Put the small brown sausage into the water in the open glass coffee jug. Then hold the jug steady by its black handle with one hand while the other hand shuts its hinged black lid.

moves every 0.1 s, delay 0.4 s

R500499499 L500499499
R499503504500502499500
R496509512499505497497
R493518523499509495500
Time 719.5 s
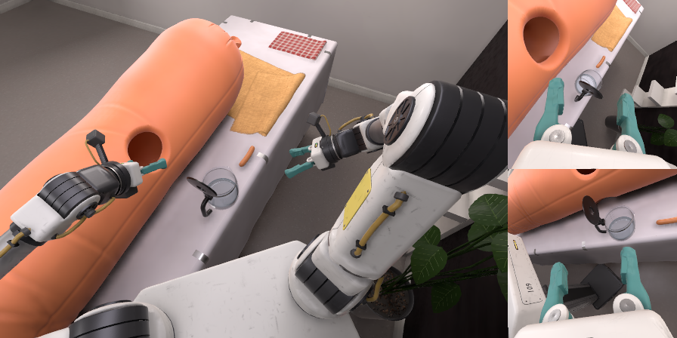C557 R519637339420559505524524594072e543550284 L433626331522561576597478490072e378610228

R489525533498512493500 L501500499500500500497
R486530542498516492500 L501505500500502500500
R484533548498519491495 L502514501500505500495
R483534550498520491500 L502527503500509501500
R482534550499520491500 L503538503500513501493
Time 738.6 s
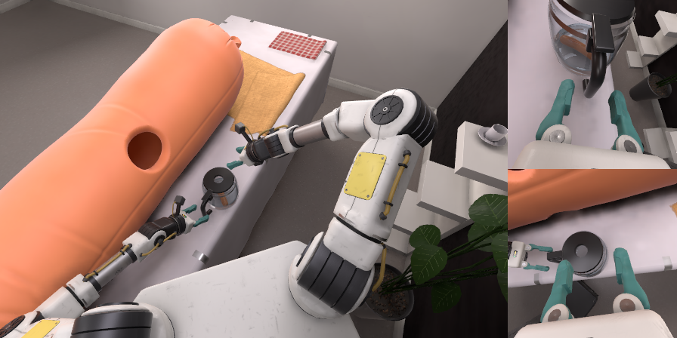C557 R480670368435571528540500592055e558579318 L448707335552559562577500436052e385647239

L495491493e498492494
hold
hold
L501500499
hold
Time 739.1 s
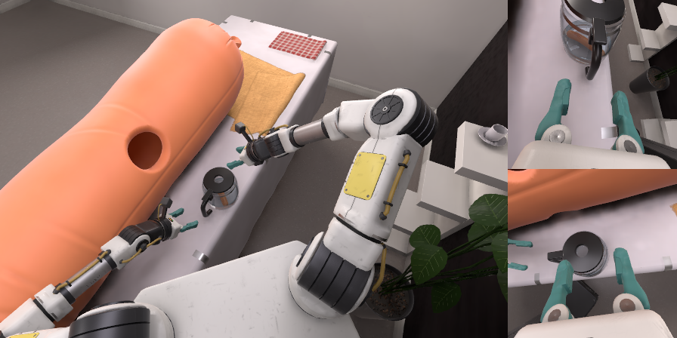C557 R480670368435571528539500592055e557579318 L442699328549564559577500436055e381638232

hold
hold
R500499498
hold
hold
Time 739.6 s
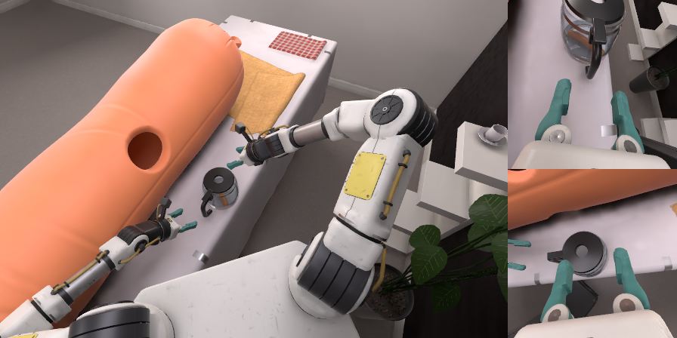C557 R480670368435571528540500592055e558579318 L442699327549564559577500436055e381638232

hold
hold
hold
hold
hold
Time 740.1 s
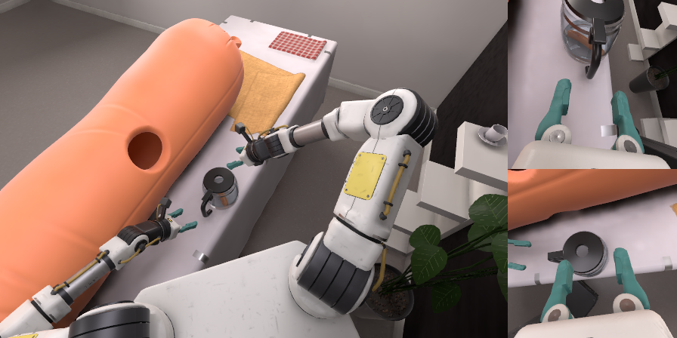C557 R480670368435571528540500592055e558579318 L442699327549564559577500436055e382638232

hold
hold
hold
hold
hold
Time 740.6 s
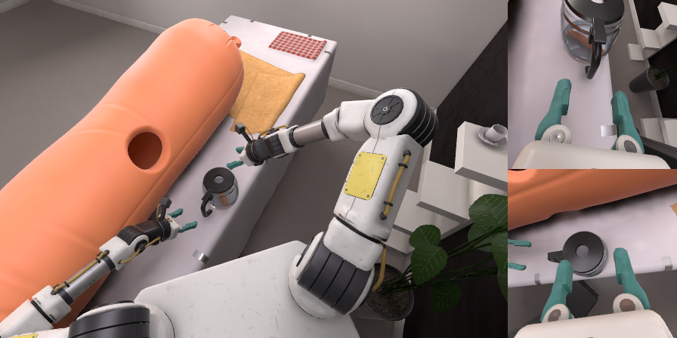C557 R480670368435571528540500592055e558579318 L442699327549564559577500436055e382638232

hold
hold
hold
hold
hold
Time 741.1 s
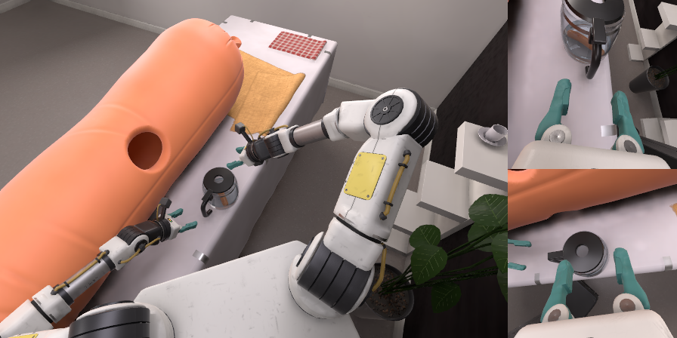C557 R480670368435571528540500592055e558579318 L442699327549564559577500436055e382638232

hold
hold
hold
hold
hold
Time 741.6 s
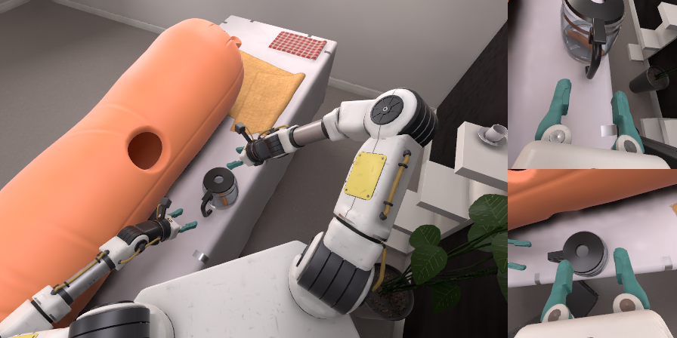C557 R480670368435571528540500592055e558579318 L442699327549564559577500436055e382638232

done
